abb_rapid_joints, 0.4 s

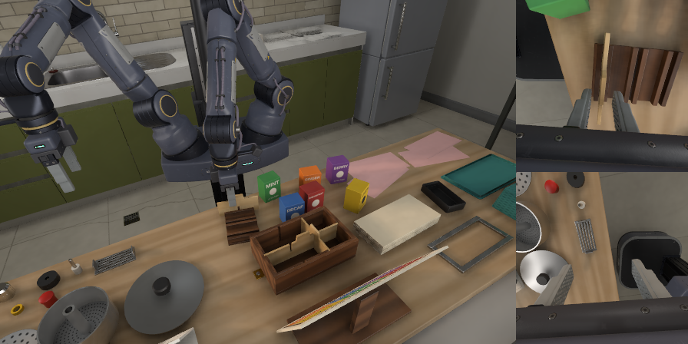R joints 37 4 21 99 -22 72 -105, 376 -383 252, 1 0 -100, -100 -8 -1, 76. L joints -65 53 -36 109 20 39 106, 360 -32 67, 0 0 -100, 100 -8 0, 27. Torso joints 476. Base. Camera 983 -80 599, -79 17 -58, 26 96 -7
T_ROB_R: MoveAbsJ [36.5,4.0,21.0,99.1,-21.6,72.4,-104.7], vmax, fine, tool0;
T_ROB_R: g_MoveTo 76.0;
T_ROB_L: MoveAbsJ [-64.8,52.8,-35.8,108.9,19.7,39.1,106.5], vmax, fine, tool0;
T_ROB_L: g_MoveTo 26.8;
Set_torso [476.0];
Set_base [0.0,0.0,0.0];

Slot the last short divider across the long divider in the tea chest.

T_ROB_L: MoveAbsJ [-64.3,53.2,-35.4,109.2,20.0,38.1,106.1], vmax, fine, tool0;
T_ROB_L: g_MoveTo 0.3;
